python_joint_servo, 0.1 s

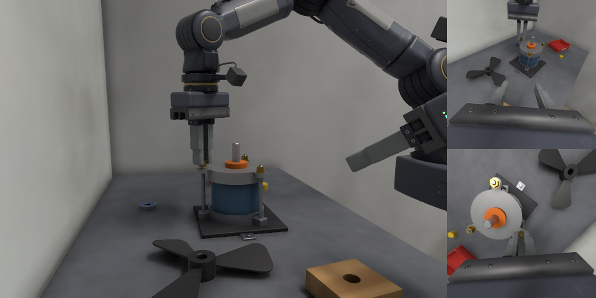R joints 16 45 16 72 -34 67 -106, 574 -295 126, 0 0 -100, 90 44 0, 12. L joints 21 43 40 123 -42 -7 -23, 443 -36 157, 35 -77 -53, -91 -41 0, 56. Torso joints 489. Base. Camera 790 268 235, -41 -90 -15, -91 42 -1
right.servo_j([0.273, 0.779, 0.274, 1.258, -0.596, 1.163, -1.849])
right.gripper.move(0.012)
left.servo_j([0.372, 0.758, 0.702, 2.152, -0.733, -0.128, -0.405])
left.gripper.move(0.056)
torso.move(0.489)
base.move(0.000, 0.000, 0.000)

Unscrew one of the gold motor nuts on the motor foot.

right.servo_j([0.304, 0.787, 0.334, 1.254, -0.631, 1.188, -2.082])
right.gripper.move(0.000)
